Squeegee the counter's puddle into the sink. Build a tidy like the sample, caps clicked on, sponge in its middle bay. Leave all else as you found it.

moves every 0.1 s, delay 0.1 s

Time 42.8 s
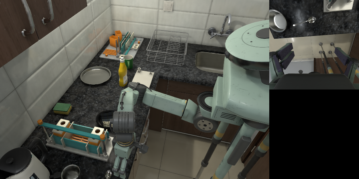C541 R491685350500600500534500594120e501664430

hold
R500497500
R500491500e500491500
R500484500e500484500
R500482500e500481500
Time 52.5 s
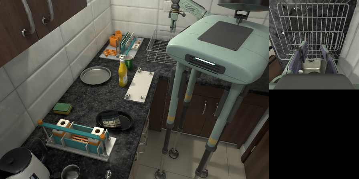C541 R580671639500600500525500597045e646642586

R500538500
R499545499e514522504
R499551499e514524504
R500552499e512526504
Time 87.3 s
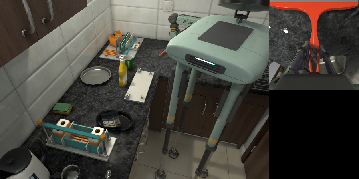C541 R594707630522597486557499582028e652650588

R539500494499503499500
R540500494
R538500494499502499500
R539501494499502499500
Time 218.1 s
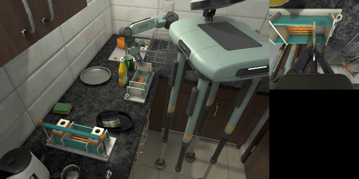C541 R513690538545588488526500596003e564634590

hold
R500500500
R500502500500501500500
R501505500
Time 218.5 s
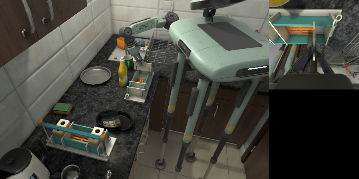C541 R512690538545588488527500596003e564635590

R501506500
R500506500e500499500
R500505500
R500506500
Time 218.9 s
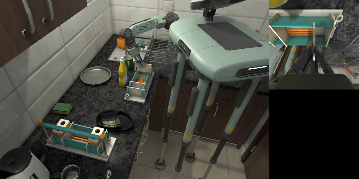C541 R513692538545588487527500596003e564635591

R500506500
R500506500
R500506500
R500506500
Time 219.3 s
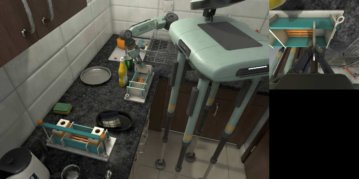C541 R513695538545588487527500596003e564636591

R500506500
R500506500
R500506500
R500506500
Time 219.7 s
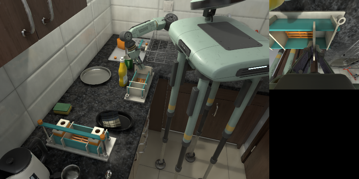C541 R513697538545588487527500596003e563637591

R500506500
R500506500
R500505500
R500505500
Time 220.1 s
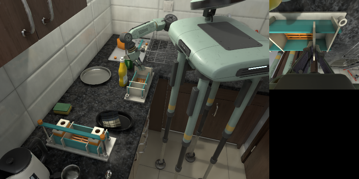C541 R513700538545588487527500596003e563639592

R500506500
R500506500
R500506500
R500506500
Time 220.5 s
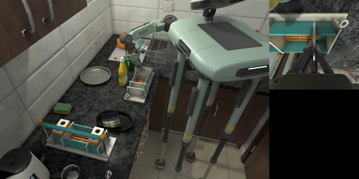C541 R513703538545588487527500596003e563640592

R500506500
R500506500
R500506500
R500506500e499499499
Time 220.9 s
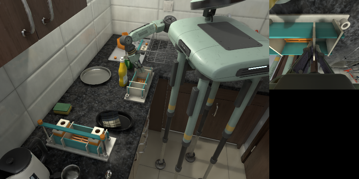C541 R513705538545588487527500596003e562641593

R500506500
R500506500
R500506500
R500505500
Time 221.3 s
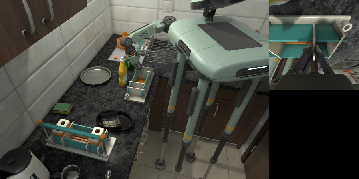C541 R513707538545588487527500596003e562642593

R500505500
R500504500
hold
hold
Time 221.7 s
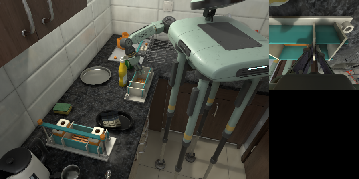C541 R513709538545588487527500596003e562643593

R500501500500500500510
R500501500500500500507
hold
hold
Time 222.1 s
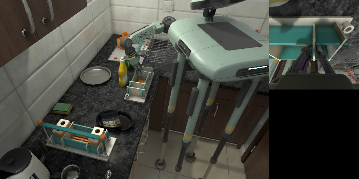C541 R513709538545588487527500596013e562643593

hold
hold
R500496500
R500486500
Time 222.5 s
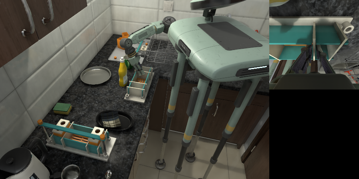C541 R513709538545588487527500596013e562643593

R500476500
R500470500
R500472500e504484495
R500483500
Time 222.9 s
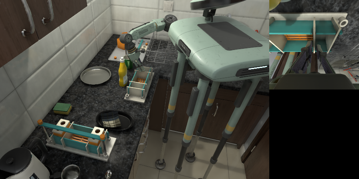C541 R513700538545588487527500596013e563640592

hold
hold
hold
hold
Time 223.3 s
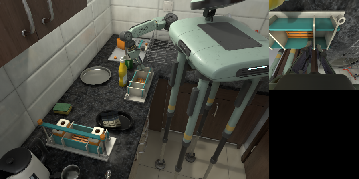C541 R513697538545588487527500596013e563637591

R499488501500500500540
R496475503500500501540
R486467512501501503540
R474469521502502504540
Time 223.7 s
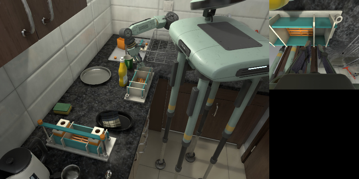C541 R512690539544589487527500596023e564635590

R462480530502504506536e490494494
R455494536502504508500e486500495
R454504540503504508500e485506497
R454507543504504509500e484509498
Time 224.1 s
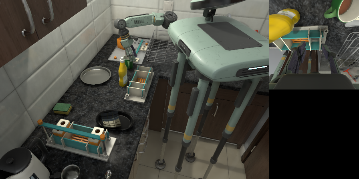C541 R494684554534593488533501594062e559634588

R457507546504504509500e488509499
R461508549504505510500e490507499
R466508552505505510500
R469508554505505511500
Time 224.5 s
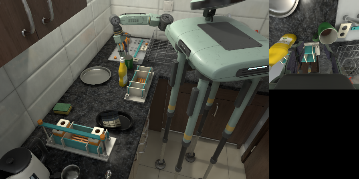C541 R479686571523597490539501592063e555636588

R474508557505505511500e497509503
R478508559505505510500e499507502
R483507560506504510500e500507503
R486508563506505510500e502507503
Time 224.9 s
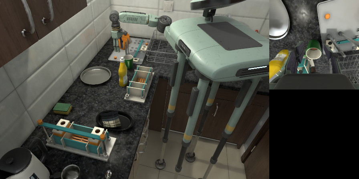C541 R469689594509599494545501589063e553640588

R492508564506505510500
R496508564506505510500
R501508564506505510500
R505508563506504510500e509510508
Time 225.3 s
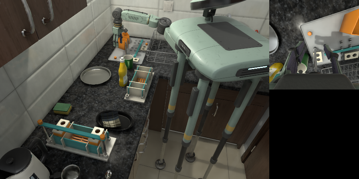C541 R466692620496600501551501586063e553644590

R510506562506504509500e511506506
R513506561506504508500
R514506557506504507500
R512505548505504507500
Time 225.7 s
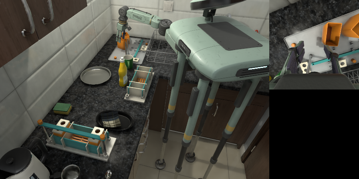C541 R471694647483598509556502583063e556649593

R510504538504503505500
R507503527503502503500
R503502514502501502500
R501501505
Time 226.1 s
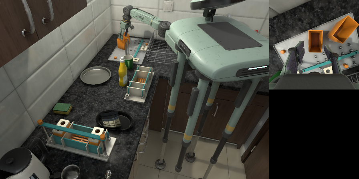C541 R474695659479597513559502581063e556651593

hold
hold
R500509499
R501517499
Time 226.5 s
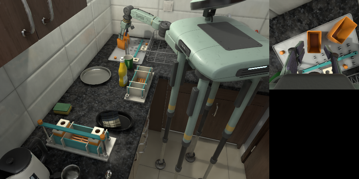C541 R474696659478597514559502581063e556652593

R501521500e507506504
R501517501
R500509499
hold
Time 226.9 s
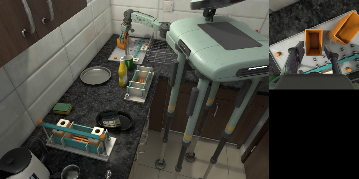C541 R475703659478597514559502581063e559654595

R500500500
hold
R500501500500500500484
hold
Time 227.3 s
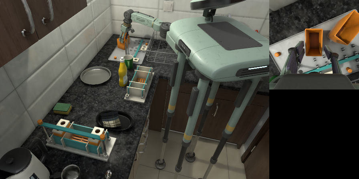C541 R475703659478597514559502581063e559654595

R500500500
hold
hold
hold
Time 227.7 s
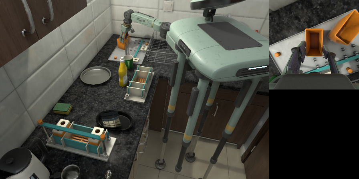C541 R475703659478597514559502581051e559654595

hold
hold
hold
hold
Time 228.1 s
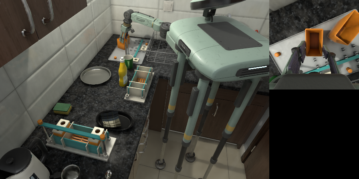C541 R475703659478597514559502581051e559654595

hold
R500499500
R500495500
R500484500
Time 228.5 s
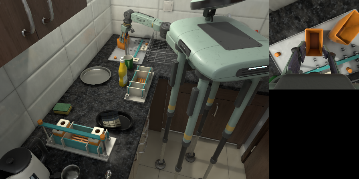C541 R475703659478597514559502581051e559654595

R500471500
R500455500502500501500
R500444500503500502500
R500436501504500503500e493470488
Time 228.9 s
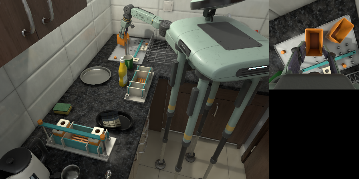C541 R475690659477596516559501581051e557650593

R499435500505500504500e494469487
R500434498507500505500e503469489
R503436495507499505500e510471491
R509442483502499501500e507473489
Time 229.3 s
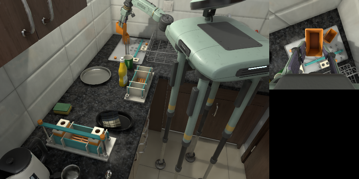C541 R475660658471593524559498581051e557635588

R515453468496498497500e505475490
R521474454492497494500
R526492446492496493500e541492509
R529505443494496495500e554501516
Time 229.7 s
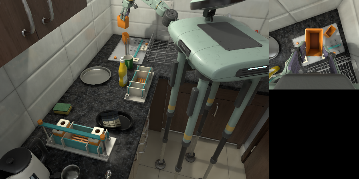C541 R483647641476596517556500583051e567627587

R527511445496496498500e553510517
R525513443498496499500
R524514440498496499500
R522514438498496499500e539505503
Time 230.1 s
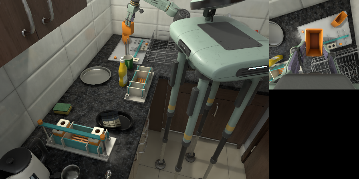C541 R492651621477596514552500586051e583629592

R520514439498496500500e532503500
R519514437499496500500e528502499
R517514436499495500500e521502499
R515513437498495499500e515500498
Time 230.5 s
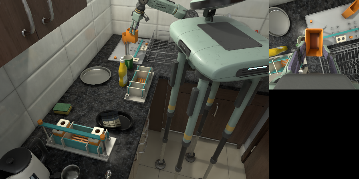C541 R500656596476596513547500588051e597631592

R514514437498496499500e507505501
R513514435499496500500e498512506
R511514435499496500500
R510514436499496500500
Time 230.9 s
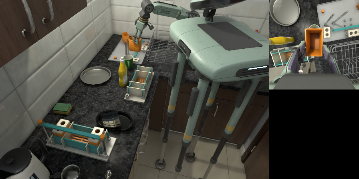C541 R506662567475596511541500591051e600633593

R509514434498496499500
R507513436498496499500e472500502
R505513436499495500500e464501502
R502514436499495500500e452503501
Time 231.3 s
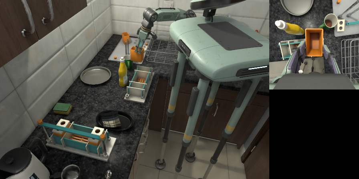C541 R509667544476597509537501593051e594631592

R501513435499496500500e444501496
R499514434499496500500e437500491
R498514436499496500500e432501484
R498515439499496500500e435499479
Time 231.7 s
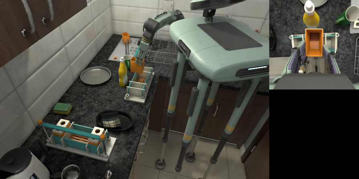C541 R509672518475596508531500595051e573631591

R498516446499497500500e440504478
R498518461499497500500e454508481
R499518475e471508488
R500512489
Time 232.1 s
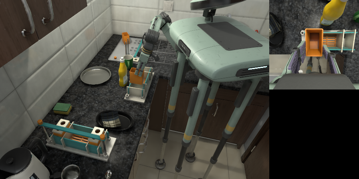C541 R508680498475597506527501596051e546632581

R500505496
hold
hold
hold
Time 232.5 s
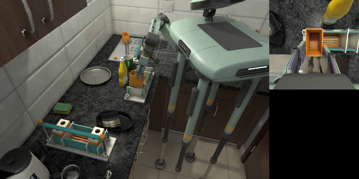C541 R508681497475597506527501596051e545632580

R501502500
R502504500
R501506500500499500500
R501506500
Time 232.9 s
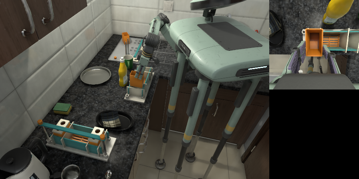C541 R508682497475597506527501596051e545633580

R500506500
R500505500
R500505500
R500506500
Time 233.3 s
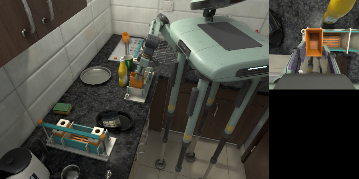C541 R508685497475597505526501597051e545634581

R500506500
R500506500
R501506500
R500506500
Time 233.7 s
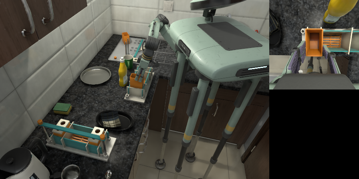C541 R508688497475597505526501597051e544635581

R500506500
R500506500
R500506500
R500505500
